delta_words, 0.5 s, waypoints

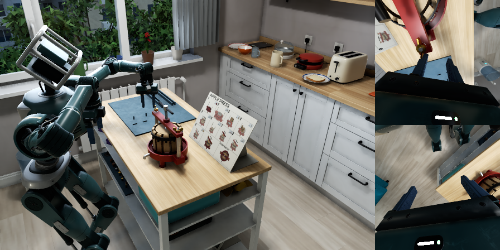R -371 640 1078, -1 100 0, 0 0 100, 110. L -220 747 1554, 0 100 0, -100 0 1, 46. Base. Camera 1000, 0 49 87, 100 1 0

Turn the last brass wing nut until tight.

R right 0 L right 34 down 1 near 20 tipaway 0 open 1 B500500500
